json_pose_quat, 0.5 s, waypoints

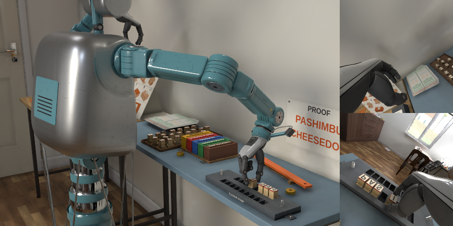R 284 -567 43, -7 -16 -98, -98 18 4, 16, tips 15 25 124, 15 68 126, 7 45 65. L 412 250 429, 0 0 -100, -100 0 0, 39, tips 15 -19 124, 24 -74 125, 6 -74 125. Base. Camera -729 -1403 589, 61 75 -24, 77 -64 -3
{"right": {"position": [0.284, -0.567, 0.043], "rotation": [0.080, 0.638, -0.765, 0.039], "gripper": 0.016, "thumb": [0.015, 0.025, 0.124], "index": [0.015, 0.068, 0.126], "middle": [0.007, 0.045, 0.065]}, "left": {"position": [0.412, 0.250, 0.429], "rotation": [0.001, 0.707, -0.707, 0.000], "gripper": 0.039, "thumb": [0.015, -0.019, 0.124], "index": [0.024, -0.074, 0.125], "middle": [0.006, -0.074, 0.125]}, "base": [0.000, 0.000, 0.000]}

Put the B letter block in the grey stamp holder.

{"right": {"position": [0.284, -0.561, 0.076], "rotation": [0.080, 0.632, -0.770, 0.038], "gripper": 0.011, "thumb": [0.015, 0.029, 0.124], "index": [0.015, 0.063, 0.125], "middle": [0.006, 0.044, 0.075]}, "left": {"index": [0.024, -0.073, 0.126]}}
